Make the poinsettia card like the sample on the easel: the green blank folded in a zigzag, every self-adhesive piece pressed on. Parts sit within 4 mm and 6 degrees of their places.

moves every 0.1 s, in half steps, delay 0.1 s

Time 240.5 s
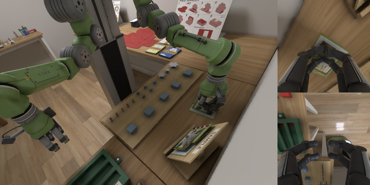C542 R406601311502600503429500571022t518481631i518519630m482519631r482481630e419558383 L553623346500600499401500512000t518507646i518495647m482493647r482505646e521554417

L489462510t500508500i500492500m500493500r500508500
L458466523500510500500t500513500i500485500m500487500r500515500e473516527
L423480539502522499500t500512500i500485500m500487500r500515500e455534540
L405490548502528499500m500491500
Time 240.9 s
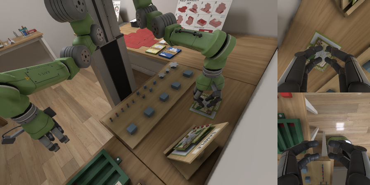C542 R406601311502600503429500570022t518481631i518519630m482519631r482481630e419558383 L547617349500600499402500517013t518516646i518487646m482486647r482513646e518555420

L402494550502528499500t500503500
L400498551503528501500
L401496548504528500500
L401496548504528500500
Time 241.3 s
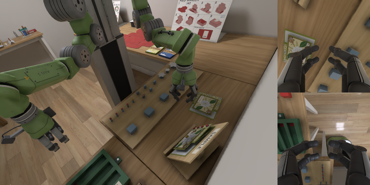C542 R406601311502600503429500571022t518481631i518519630m482519631r482481630e419558383 L526616360501600499407501537025t518521646i518479646m482479646r482521646e507562433

L401498548503528501500
L399498549504528503500
L400496551504528500500e468508543
L402496550504528500500e471510539
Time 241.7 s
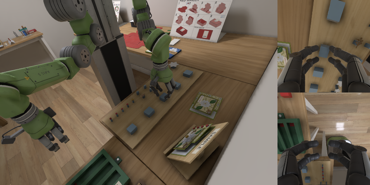C542 R406601311502600503429500571022t518481631i518519630m482519631r482481630e419558383 L505615369502600501417501556026t518521646i518479646m482479646r482521646e498564444

L407498547503526501500
L425498538503520501500
L448500526503514501500
L473500514
